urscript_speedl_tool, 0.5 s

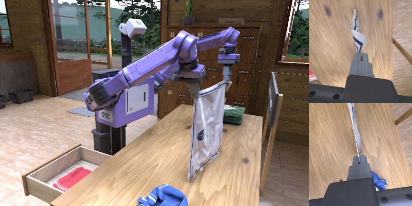R 165 210 816, 30 91 30, 80 -7 -59, 2. L 378 193 1104, 0 99 -13, 64 -10 -76, 2. Base. Camera 1414, 1 29 96, 100 -2 0

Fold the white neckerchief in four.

speedl(in_tool([-0.020, -0.045, 0.046, 0.02, -0.01, 0.01]), a=5) # right
rq_move(255) # right
speedl(in_tool([-0.006, -0.050, 0.049, 0.02, -0.01, 0.00]), a=5) # left
rq_move(255) # left
set_base([0.000, 0.000, 0.000])
